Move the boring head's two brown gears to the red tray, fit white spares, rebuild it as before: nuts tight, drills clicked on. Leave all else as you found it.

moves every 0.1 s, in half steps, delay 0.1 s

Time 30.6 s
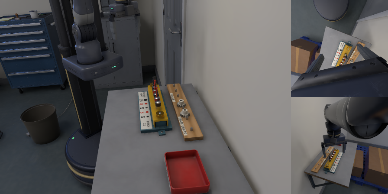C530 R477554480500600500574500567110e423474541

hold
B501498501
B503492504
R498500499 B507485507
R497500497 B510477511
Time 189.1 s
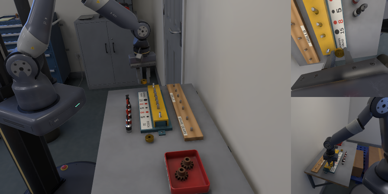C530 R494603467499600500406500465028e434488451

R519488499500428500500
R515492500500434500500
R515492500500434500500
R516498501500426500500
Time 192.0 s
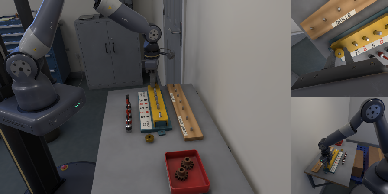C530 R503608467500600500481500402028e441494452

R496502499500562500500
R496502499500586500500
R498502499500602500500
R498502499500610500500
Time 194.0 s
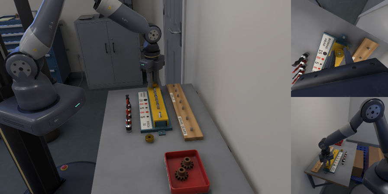C530 R503608467500600500582500557028e441494452

R498500499498612499500
R498500499500610500500
R498500499500610500500
R498500499500610500500
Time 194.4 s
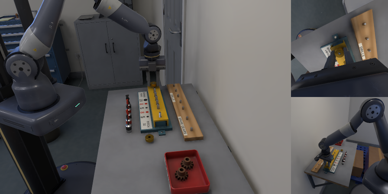C530 R503608467500600500597500477028e441494452

R498500499500610500500
R498500499500592500500
R498500499500568500510
R498500499500512500509
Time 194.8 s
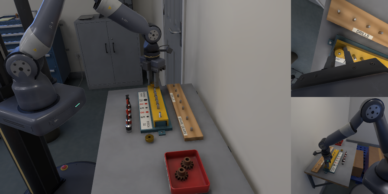C530 R503608467500600500561500421028e441494452

R498500499500456500500
R498498499500416500500
R496498499500396500500
R497498497500390500500
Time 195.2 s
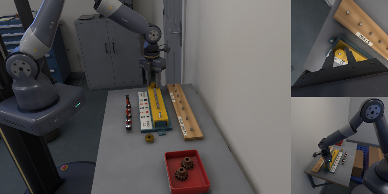C530 R503608467500600500593500463037e441494452

R499498498502388501500
R499498498502386501500
R498500499502388501500
R498498499500386500500
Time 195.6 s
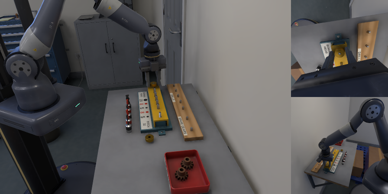C530 R503608467500600500590500544037e441494452

R498498499500386500500
R498498499502388501500
R498500499502386501500
R499500498500386500500
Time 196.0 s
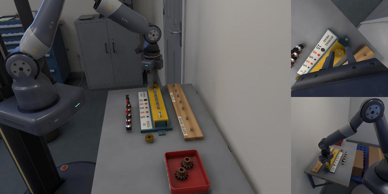C530 R503608467500600500526500597037e441494452

R498498499500388500500
R498498499502388501500
R498498499502386501500
R499498498500386500500
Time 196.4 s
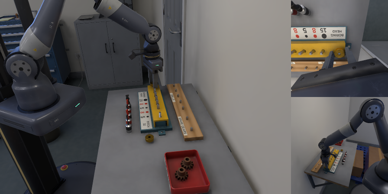C530 R503608467500600500445500584037e441494452

R498498499500386500500
R498498499502386501500
R498500499502386501500
R499500498501388498500
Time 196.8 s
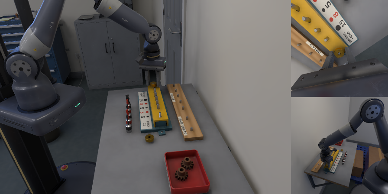C530 R503608467499600500401499513037e441494452

R498498499501388498500
R498498499500386500500
R498498499502386501500
R499498498502388501500
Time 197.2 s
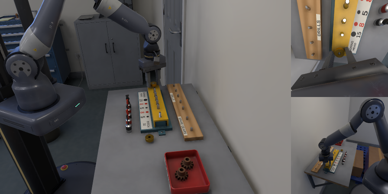C530 R503608467500600500425500434037e441494452

R499498498500392500500
R498498499500404500500
R498500499500428500500
R498500499500460500500
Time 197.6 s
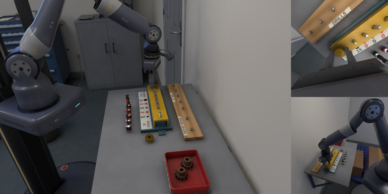C530 R503608467500600500485500401037e441494452

hold
hold
hold
R499498498501528498463
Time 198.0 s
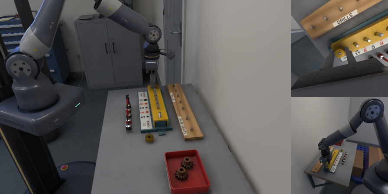C530 R503608467500600500490500400037e442494452

R499498498501560498500
R496498499500586500500
R498498499500602500500
R498498499500612500500
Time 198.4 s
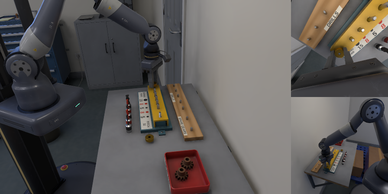C530 R503608467500600500436500423027e441494452

R498498499500612500500
R498498499500612500500
R498498499500614500500
R498498499500614500500
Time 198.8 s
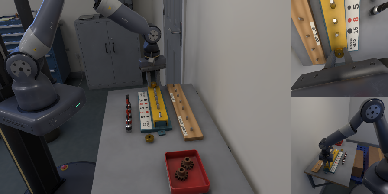C530 R503608467500600501400500497027e441494452

R498498499499612502500
R498498499499614502500
R498498499498614499500
R498498499498612499500
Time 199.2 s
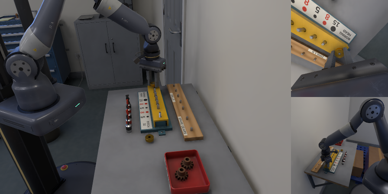C530 R503608467500600500431500573027e441494452

R498498499499614502500
R498498499500612500500
R498498499498612499500
R498498499500614500500
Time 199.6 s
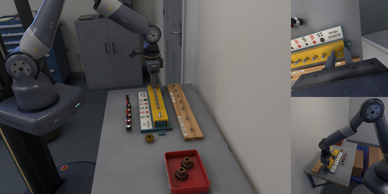C530 R503608467500600500510500600027e441494452

R498498499500612500500
R498498499498614499500
R498498499498614499500
R498498499500612500500
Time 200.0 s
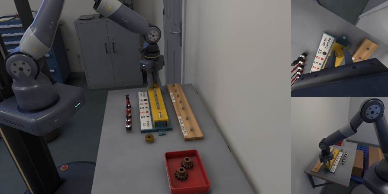C530 R503608467500600500581500559027e441494452

R498498499500614500500
R498498499499614502500
R498498499499614502500
R498498499500614500500
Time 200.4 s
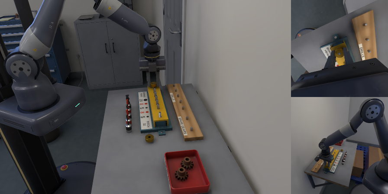C530 R503608467500600500598500478027e441494452

R498498499500610500500
R498498499499592502500
R498498499500568500511
R498498499500514500500
